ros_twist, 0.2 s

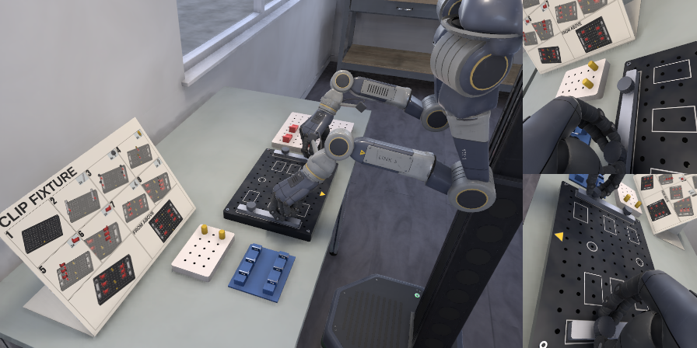R 387 -66 36, -1 0 -100, 46 89 -1, 18, tips 15 30 124, 24 63 125, 6 63 124, -10 40 58, -21 40 53. L 387 236 34, -1 0 -100, -84 -55 1, 18, tips 15 -30 124, 23 -64 125, 6 -62 124, -10 -40 59, -21 -40 53. Base. Camera 196 962 709, 28 -76 -59, -94 -35 1

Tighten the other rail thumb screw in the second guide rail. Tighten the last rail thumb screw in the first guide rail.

right_twist: {linear: {x: -0.001, y: -0.004, z: -0.001}, angular: {x: -0.02, y: -0.03, z: -1.61}}
right_gripper: {position: 0.003}
right_thumb: {thumb_x: 0.000, thumb_y: -0.005, thumb_z: 0.002}
right_index: {index_x: -0.001, index_y: 0.005, index_z: 0.002}
right_middle: {middle_x: 0.000, middle_y: 0.005, middle_z: 0.005}
right_ring: {ring_x: 0.000, ring_y: 0.005, ring_z: -0.006}
right_little: {little_x: -0.002, little_y: 0.005, little_z: -0.004}
left_twist: {linear: {x: 0.002, y: 0.003, z: -0.001}, angular: {x: 0.02, y: 0.00, z: -1.62}}
left_gripper: {position: 0.003}
left_thumb: {thumb_x: 0.000, thumb_y: 0.000, thumb_z: 0.000}
left_index: {index_x: 0.000, index_y: 0.000, index_z: 0.000}
left_middle: {middle_x: 0.000, middle_y: 0.000, middle_z: 0.000}
left_ring: {ring_x: 0.000, ring_y: 0.000, ring_z: 0.000}
left_little: {little_x: 0.000, little_y: 0.000, little_z: 0.000}
cmd_vel: {linear: {x: 0.000, y: 0.000}, angular: {z: 0.00}}
